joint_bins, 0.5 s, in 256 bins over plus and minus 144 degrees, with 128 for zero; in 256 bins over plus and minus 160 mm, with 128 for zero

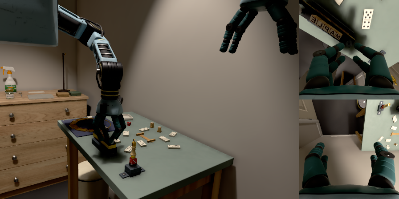R joints 102 70 -89 99 -84 102 120, 462 -360 381, 0 0 -100, 0 100 0, 112, tips 19 -66 131, 19 66 131, -19 66 131, -19 -66 131. L joints 75 15 -117 109 -116 67 49, 295 10 73, 0 0 -100, 60 -80 0, 22, tips 19 19 131, 19 -19 131, -19 -18 130, -19 17 130. Torso joints 822. Base. Camera 7 -599 343, 58 79 -20, 81 -58 6

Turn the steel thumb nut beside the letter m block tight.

128 128 128 128 128 128 128 255 128 128 128 128 128 128 128 128 128 128 128 128 120 130 136 125 124 134 178 50 128 128 128 128 128 128 128 128 128 128 128 128 127 128 128 128
